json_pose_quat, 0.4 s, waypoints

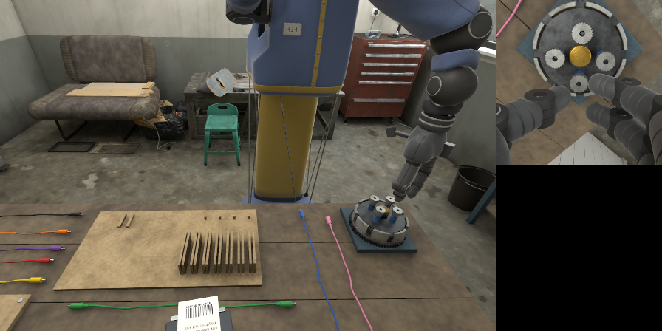R 729 192 168, 0 1 -100, -69 73 0, 15, tips 0 -19 175, 15 18 177, -15 18 177. Base. Camera 1228 -190 579, -82 -1 -57, -2 100 1
{"arm": {"position": [0.729, 0.192, 0.168], "rotation": [0.004, -0.371, 0.929, 0.004], "gripper": 0.015, "thumb": [0.000, -0.019, 0.175], "index": [0.015, 0.018, 0.177], "middle": [-0.015, 0.018, 0.177]}, "base": [0.000, 0.000, 0.000]}

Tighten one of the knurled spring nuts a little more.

{"arm": {"position": [0.733, 0.194, 0.155], "rotation": [0.003, -0.566, 0.824, 0.002], "gripper": 0.022, "thumb": [0.000, -0.023, 0.176], "index": [0.015, 0.022, 0.178], "middle": [-0.015, 0.022, 0.178]}}
